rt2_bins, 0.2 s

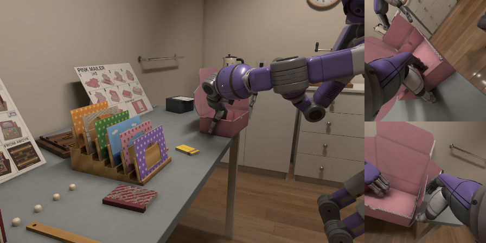R 520 -129 907, 25 21 -95, 93 -31 18, 72, tips 16 3 124, 21 91 125, 4 90 125, -13 91 122. L 604 66 821, 23 0 -97, 23 97 6, 86, tips 15 4 125, 21 -97 126, 4 -97 126, -12 -97 122. Base. Camera 400 1109 1146, 31 -91 -27, -95 -32 0

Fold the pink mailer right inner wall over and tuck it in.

0 122 131 122 118 106 115 64 128 128 128 128 128 128 128 128 128 128 128 128 128 128 128 128 128 128 29 128 128 128 129 128 127 128 128 128 128 128 128 128 128 128
